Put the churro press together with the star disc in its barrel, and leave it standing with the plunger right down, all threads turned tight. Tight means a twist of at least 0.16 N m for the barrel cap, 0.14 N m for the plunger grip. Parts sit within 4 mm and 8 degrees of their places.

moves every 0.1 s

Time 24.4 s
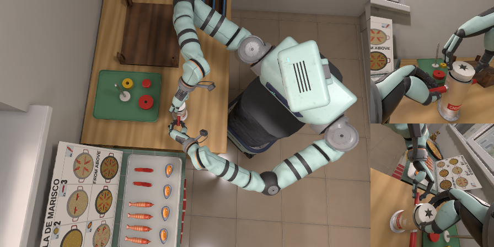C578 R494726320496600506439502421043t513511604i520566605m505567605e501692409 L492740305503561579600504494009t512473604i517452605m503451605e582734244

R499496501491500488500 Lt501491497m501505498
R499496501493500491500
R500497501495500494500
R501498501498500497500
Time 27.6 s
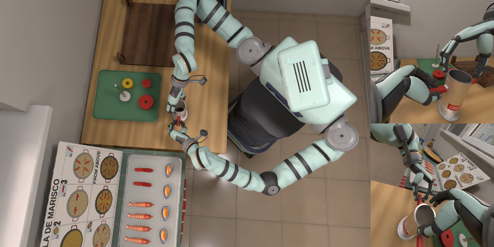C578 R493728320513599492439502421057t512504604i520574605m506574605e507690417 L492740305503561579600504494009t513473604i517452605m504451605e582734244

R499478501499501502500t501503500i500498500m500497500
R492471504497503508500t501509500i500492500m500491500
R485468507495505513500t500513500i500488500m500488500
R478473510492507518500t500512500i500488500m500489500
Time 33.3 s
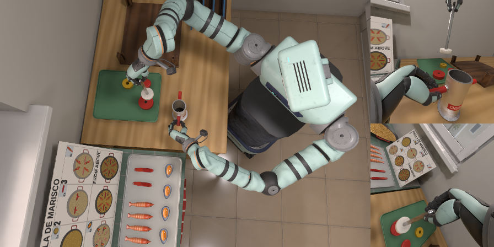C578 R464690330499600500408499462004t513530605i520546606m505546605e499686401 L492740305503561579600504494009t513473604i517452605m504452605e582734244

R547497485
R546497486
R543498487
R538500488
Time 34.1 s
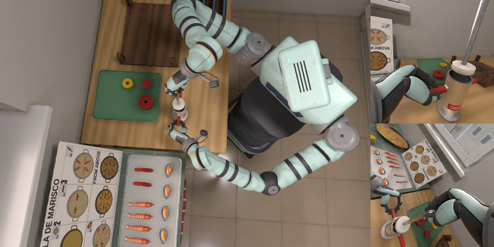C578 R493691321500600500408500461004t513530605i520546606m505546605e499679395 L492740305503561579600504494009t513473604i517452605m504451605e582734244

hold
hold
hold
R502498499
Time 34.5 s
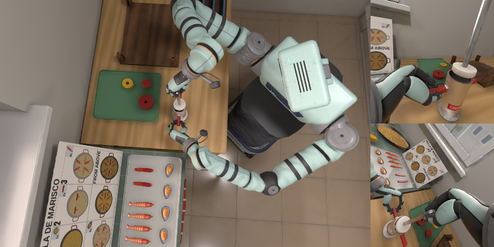C578 R494692320500600500408500461004t513530605i520546606m505546605e499679395 L492740305503562579600504494009t513473604i517452605m504452605e582734244

R501499499
R500501499
R500502499
R500502498
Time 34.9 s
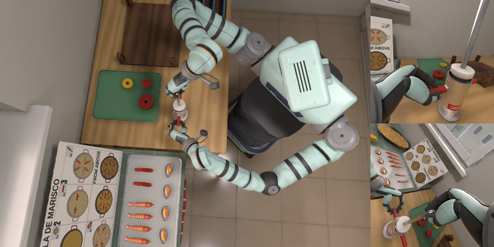C578 R493693320500600500408500461004t513530605i520546606m505546605e499680395 L492740305503562579600504494009t513473604i517452605m504452605e582734244

R501502499
R502503499
R502503500
R501502500
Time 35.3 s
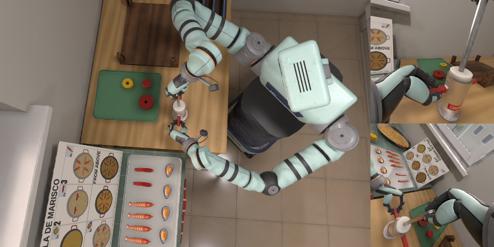C578 R493695319500600500408500461004t513530605i520546606m505546605e499681396 L492740305503562579600504494009t513473604i517452605m504452605e582734244

R501500500
R502499500
hold
hold
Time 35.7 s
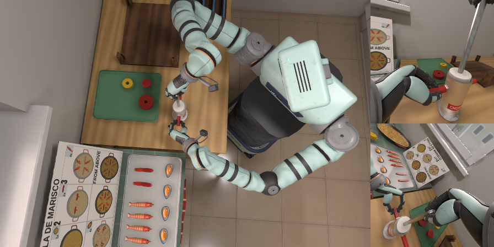C578 R493696319500600500408500461004t513530605i520546606m505546605e499681396 L492740305503562579600504494009t513473604i517452605m504452605e582734244

R502504500
R502512500
R502522501
R503529502
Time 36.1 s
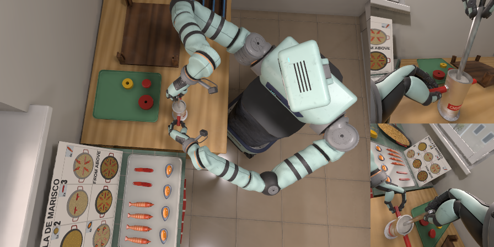C578 R493701319500600500408500461004t513530605i520546606m505546605e498683398 L492740305503561579600504494009t513473604i517452605m504452605e582734244

R503532501
R502532501
R502527501
R502521501
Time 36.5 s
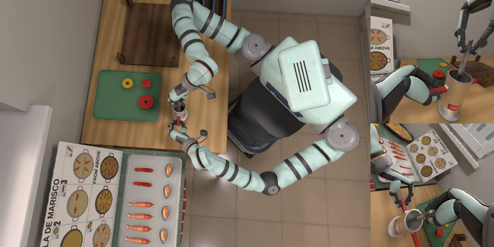C578 R493717320500600500408500461004t513530605i520546606m505546605e498688401 L492740305503562579600504494009t513473604i517452605m504452605e582734244

R502513500t500511496i499493497m500496498
R502505500
R502500500
hold
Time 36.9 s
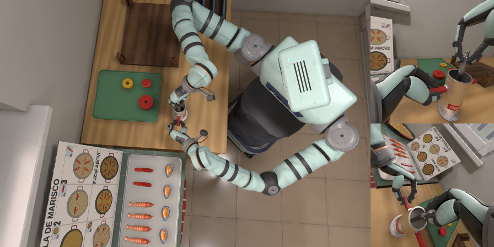C578 R493721320500600500408500461004t512529605i520546605m505546605e498689402 L492740305503561579600504494009t513473604i517452605m504451605e582734244

hold
Rt500505499i499497499m500498499
Rt500500501i500501500m500499500
Rt500499500m500501500
R501496500t500499500i500502500m500502500
R501488500t500498499i500502500m500503500
R502478500t500498500i500503500m500503500
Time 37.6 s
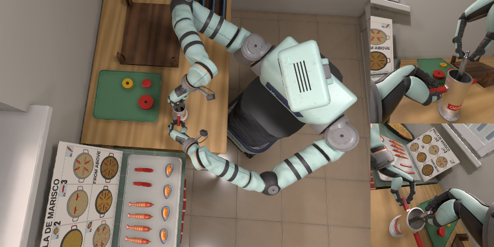C578 R493718320500600500408500461009t512527605i521548606m505549606e498688401 L492740305503561579600504494009t513473604i517452605m504452605e582734244

R500466501500499502500t501492499i500510500m500509500
R496460502499498504500t501487500i500514500m500514500
R487472506496494508500t501483500i499518500m500517500
R477490510494490513500t500482500i499518500m500518500
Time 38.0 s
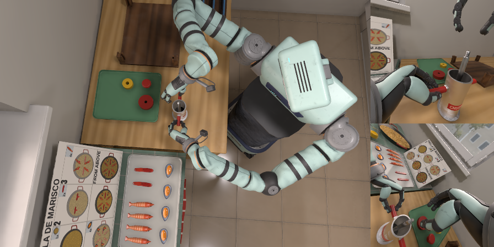C578 R488706322492600496411490455038t513513605i520564606m505564606e500686403 L492740305503561579600504494009t513473604i517452605m504451605e582734244

R469509513494487516500t500482500i500519500m500518500
R465523514495486515500t500484500i500516500m501517500
R465532513498485509500t500490500
R467537512501485503500
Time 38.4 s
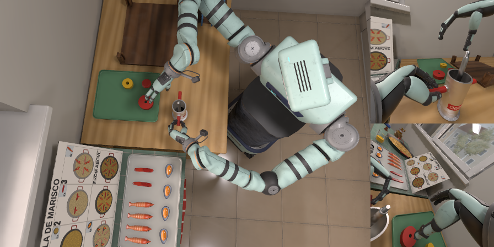C578 R472717327477597488425475438074t513495605i520582606m506583606e511687420 L492740305503562579600504494009t513473604i517452605m504451605e582734244

R469541511503487496500
R470543510506489491500
R472544508508490489500
R474542508508490489500
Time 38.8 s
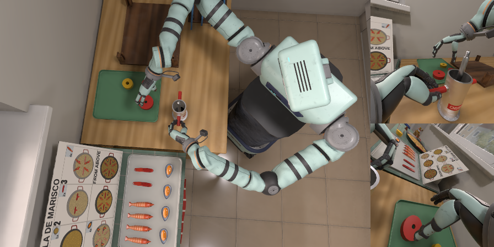C578 R459737331493600495435491425075t512495605i520583606m506583606e510689420 L492740305503562579600504494009t513473604i517452605m504452605e582734244

R480532506506492492500
R488520504505495495500
R495509502503498497500
hold
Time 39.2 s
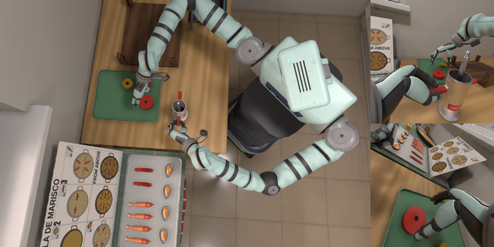C578 R454745333501600500440500420075t512495605i520583606m506583606e505693416 L492740305503562579600504494009t513473604i517452605m504452605e582734244

hold
hold
R501504500t500499500i500502500m500501500
R501511500
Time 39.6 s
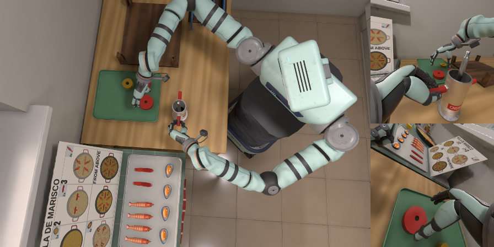C578 R454746333500600500440500420076t512495605i520583606m506584606e505693416 L492740305503562579600504494009t513473604i517452605m504452605e582734244

R502517501
R502521500
R501521500
R501518500t500502500i500499500m500498500
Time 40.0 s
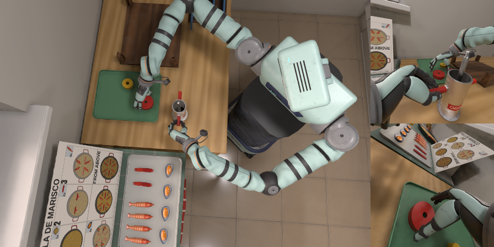C578 R454756333500600500440500420077t512494605i520585606m506584606e504695415 L492740305503562579600504494009t513473604i517452605m504452605e582734244

R502513500t500507500i500493500m500493500
R502507500t500511500i500490500m500489500
R501502500i500490499
Rt500501501i500502500m500500499
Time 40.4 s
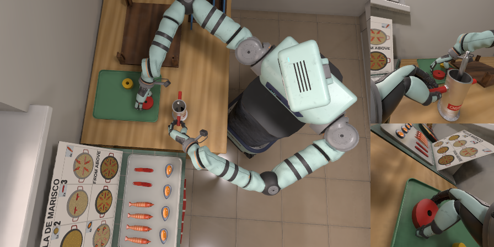C578 R454760333500600500440500420064t513500604i520576605m506577606e503696414 L492740305503562579600504494009t513473604i517452605m504452605e582734244

Rt500508501i499501500m500499499
Rt501516501i499497501m499496499
R502499500i499494501m499494500
Rt501514500i500493501m500491500
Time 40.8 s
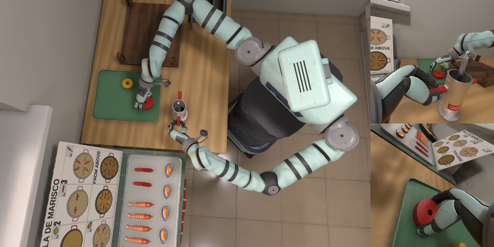C578 R454760333500600500440500420063t513503605i520579606m505578605e503696414 L492740305503562579600504494009t513473604i517452605m504452605e582734244

Ri500492501
Rt500513500
R501497500
R501489500500499500500i499493500
R501478500500497501500
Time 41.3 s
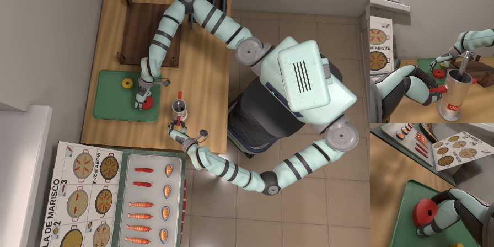C578 R454757333500600500441500419062t513502605i520577606m506577605e503696415 L492740305503561579600504494009t513473604i517452605m504452605e582734244

R502463500500495500500
R502450500500494500500
R503443499500492500500
R507441498500490500500
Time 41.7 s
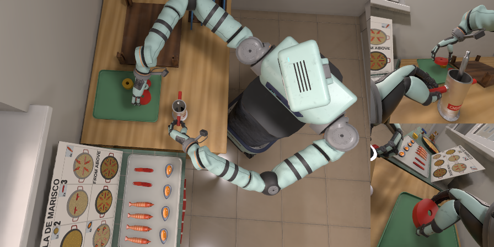C578 R455736333500600500450500413062t513502605i520577606m506577605e505692416 L492740305503562579600504494009t513473604i517452605m504452605e582734244

R516444496500487500500
R525449493500483500500
R536458489500480500500
R546468485500478499500
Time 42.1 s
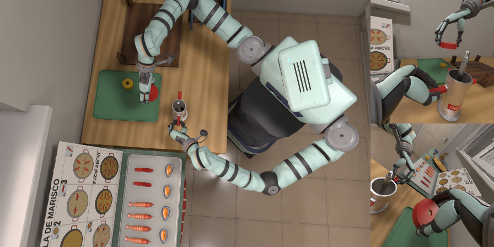C578 R468716329499600500475500403062t513502605i520577606m506577605e506690415 L492740305503561579600504494009t513473604i517452605m504452605e582734244

R552477483500477499500e496497492
R553483483500477500500
R548489485500479499500
R539495488500483499500
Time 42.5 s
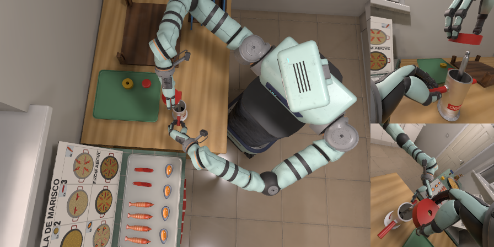C578 R488710322499600500507500400062t513502605i520577606m506577605e504689413 L492740305503562579600504494009t513473604i517452605m504452605e581734244

R526500492500489499500
R515502495500494499500
hold
hold
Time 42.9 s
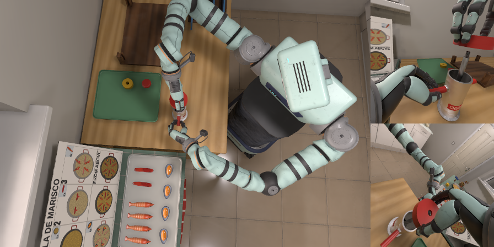C578 R494711321500600500515500401062t513502605i520577606m506577605e503689411 L492740305503562579600504494009t513473604i517452605m504452605e581734244

hold
R502500500
R502503500500500501500
R502506499
R502509499500500501500
